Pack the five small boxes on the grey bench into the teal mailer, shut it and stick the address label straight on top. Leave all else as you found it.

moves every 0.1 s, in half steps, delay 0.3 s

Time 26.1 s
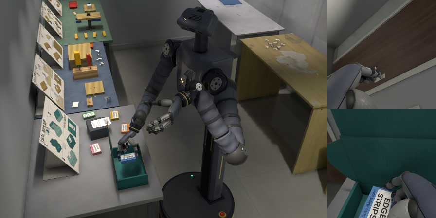C536 R451804551517578439403503477050t515504625i515593626m506545562r490543556l478542551e480775666 L482679486401509488486478597096t515512623i521394624m504394625r487393622l472396602e568730486

hold
hold
hold
hold
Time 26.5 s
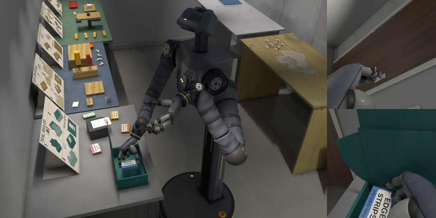C536 R451806549516578439403500475050t515504625i515593626m506545562r490543556l478542551e480776664 L482679486401509488486478597096t515512623i521394624m504394625r487393622l472396602e568730486

R499500503
hold
hold
R498500501
hold
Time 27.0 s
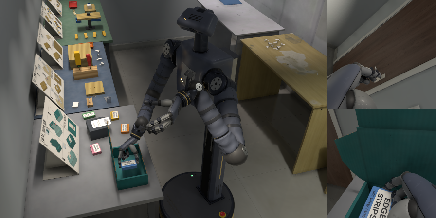C536 R451806549516578439403500475050t515504625i515593626m506545562r490543556l478542551e480776665 L482679486401509488486478597096t515512623i521394624m504394625r487393622l472396602e568730486

hold
R501516497503500501500
R502536493505500502500
R503554490505498502500
R503566490507498502500
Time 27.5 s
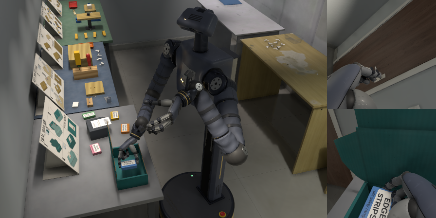C536 R450806549516578439403500475050t515504625i515593626m506545562r490543556l478542551e481776664 L482679486401509488486478597096t515512623i521394624m504394625r487393622l472396602e568730486

R503564490507500502500e509504478
R502554493505500502500e506502481
R501542496
R501532497t500511500i500489501
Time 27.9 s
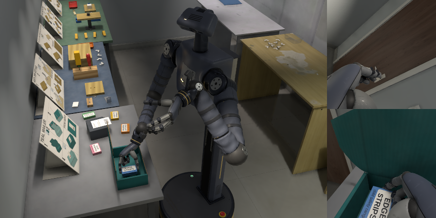C536 R451819547515581443403500474050t515504625i515593626m506545562r490543556l478542551e483777660 L482679486401509488486478597096t515512623i521394624m504394625r487393622l472396602e568730486

R500518500t500504500i500496500
R500504500t500499500i500501500
Rt500498500i500502500
Rt500497500i500503500
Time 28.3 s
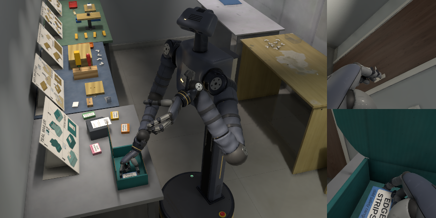C536 R451828546514582444403500474050t515503625i515593626m506545562r490543556l478542551e485777658 L482679486401509488486478597096t515512623i521394624m504394625r487393622l472396602e568730486

hold
Rt500497500m500500501r500499501l500500501
R500500500t500496500m500499506r500497503l500499504
Ri500501500r500498506l500499503
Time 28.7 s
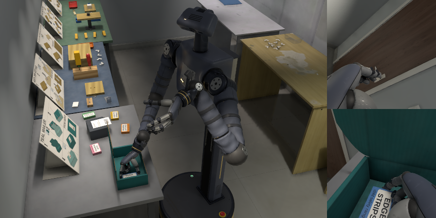C536 R451828546514582444403499474055t515500625i515596626m506545562r490543556l478542551e485777658 L482679486401509488486478597096t515512623i521394624m504394625r487393622l472396602e568730486

Rt500498500m500500506r500499506l501498505
Rt500499500i500501500m500500506l500499503
Rm500500505r500500502l500500503
Ri500501500m500500504r500500502l500500502
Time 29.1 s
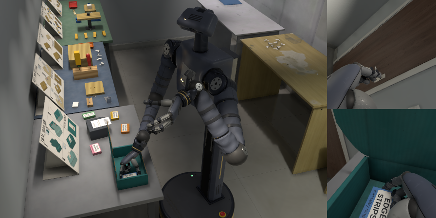C536 R451828546514582444403499474060t515496625i515598626m506544568r490540560l478541554e485777658 L482679486401509488486478597096t515512623i521394624m504394625r487393622l472396602e568730486

R500496500r500500502
R500480500r500500502
R499460503l501500501
R498436507r500500501
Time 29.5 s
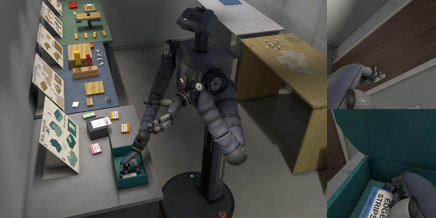C536 R451828546514582444403499474061t515495625i515599626m506544574r490540564l478540558e485777658 L482679486401509488486478597096t515512623i521394624m504394625r487393622l472396602e568730486

R498422518e474490524
R495434546502498499500
R492456577504496501500t501503500i500497500
R490474594t500511500i500489500l500499501
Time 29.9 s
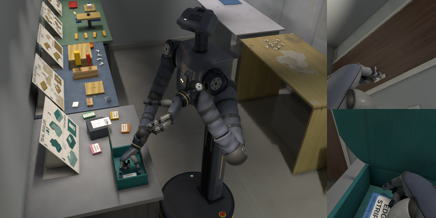C536 R451817547514582444403499475061t515495625i515599626m506544574r490540566l479540559e482776661 L482679486401509488486478597096t515512623i521394624m504394625r487393622l472396602e568730486

R489482597503496501500e484478596
R488488599t500501500i500499500e483470599
R487490598502496499500t500507500i500494500m500500498r500500498l500501498e487462598
R489490597502496499500t500501500i500500499m500499500r500499500l500501500e491454596
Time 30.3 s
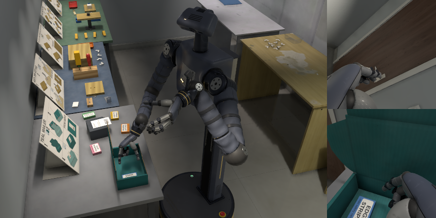C536 R449808564515583446404499473050t515502625i515591626m506544574r490540566l479539559e478773680 L482679486401509488486478597096t515512623i521394624m504394625r487393622l472396602e568730486

R487488598504496501500t500508500i500493500m500500499r500500499l500500499
R481490598t500499500i500501500m500500501r500500501l500500501
R474492596503496501500t500504500i500494500m500500499
R461494589504496501500t500497499i500502499m500500501
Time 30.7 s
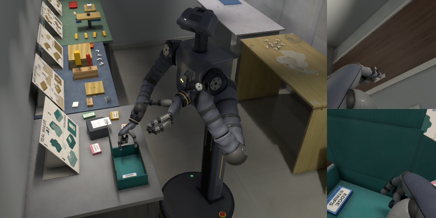C536 R447805586515584448404499470043t515507625i515587626m506543574r490540565l479540559e476763701 L482679486401509488486478597096t515512623i521394624m504394625r487393622l472396602e568730486

R446496582504496501500
R430502566504494501500i500504500e467428539
R416506550505494502500t500499500e460442518
R407510530505496502500
